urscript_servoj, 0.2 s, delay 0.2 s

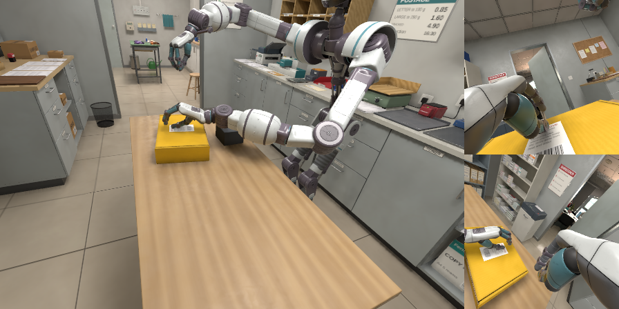R joints -45 129 65 95 86 -43 27, 837 -231 317, 9 4 -100, 92 37 9, 0, tips 19 51 149, 33 64 155, 5 64 155. L joints 65 24 -55 83 157 27 -97, 934 -18 107, 67 -37 -65, -68 6 -73, 20, tips 21 -39 153, 30 -79 154, 5 -79 154. Torso joints 493. Base. Camera 1072 952 525, -37 -77 -52, -92 39 7
servoj([-0.7924, 2.2597, 1.1331, 1.6604, 1.5005, -0.7498, 0.4765]) # right
rq_move(255) # right
set_thumb([0.019, 0.051, 0.149]) # right
set_index([0.033, 0.064, 0.155]) # right
set_middle([0.005, 0.064, 0.155]) # right
servoj([1.1321, 0.4185, -0.9573, 1.4565, 2.7366, 0.4639, -1.6944]) # left
rq_move(213) # left
set_thumb([0.021, -0.039, 0.153]) # left
set_index([0.030, -0.079, 0.154]) # left
set_middle([0.005, -0.079, 0.154]) # left
set_torso([0.493])
set_base([0.000, 0.000, 0.0000])

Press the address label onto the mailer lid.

servoj([-0.7912, 2.2594, 1.1332, 1.6618, 1.4996, -0.7506, 0.4779]) # right
set_thumb([0.024, 0.076, 0.139]) # right
set_index([0.028, 0.045, 0.145]) # right
set_middle([0.006, 0.055, 0.150]) # right
servoj([1.1300, 0.4424, -0.9664, 1.5040, 2.7527, 0.4918, -1.6981]) # left
rq_move(200) # left
set_thumb([0.020, -0.033, 0.154]) # left
set_middle([0.006, -0.079, 0.154]) # left
set_base([0.000, 0.000, 0.0001])
